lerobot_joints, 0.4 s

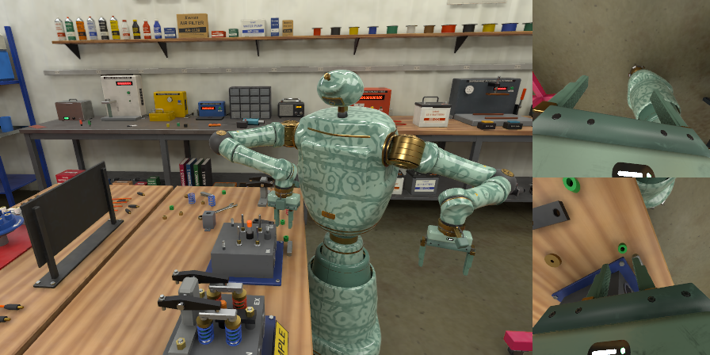R joints 102 29 -107 132 -128 92 -122, 333 -89 77, 1 1 -100, -31 95 1, 40. L joints 128 126 -128 142 106 -114 75, 223 433 60, 0 0 -100, 29 -96 0, 110. Torso joints 277. Base. Camera 1199 555 661, -72 -60 -35, -64 77 -1
{"right_j1.pos": 101.5, "right_j2.pos": 29.1, "right_j3.pos": -107.0, "right_j4.pos": 131.8, "right_j5.pos": -127.8, "right_j6.pos": 91.5, "right_j7.pos": -121.8, "right_grip.pos": 36, "left_j1.pos": 127.5, "left_j2.pos": 126.1, "left_j3.pos": -128.2, "left_j4.pos": 141.8, "left_j5.pos": 106.0, "left_j6.pos": -114.4, "left_j7.pos": 75.3, "left_grip.pos": 100, "t1.pos": 277.1, "forward.pos": 0.0, "left.pos": 0.0, "turn_left.pos": 0.0}

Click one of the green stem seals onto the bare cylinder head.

{"right_j1.pos": 98.5, "right_j2.pos": 28.0, "right_j3.pos": -110.1, "right_j4.pos": 132.0, "right_j5.pos": -132.0, "right_j6.pos": 89.7, "right_j7.pos": -120.0, "right_grip.pos": 36, "left_j1.pos": 127.5, "left_j2.pos": 126.1, "left_j3.pos": -128.3, "left_j4.pos": 141.8, "left_j5.pos": 106.0, "left_j6.pos": -114.4, "left_j7.pos": 75.3, "left_grip.pos": 100, "t1.pos": 277.1, "forward.pos": -0.1, "left.pos": 0.0, "turn_left.pos": 0.0}
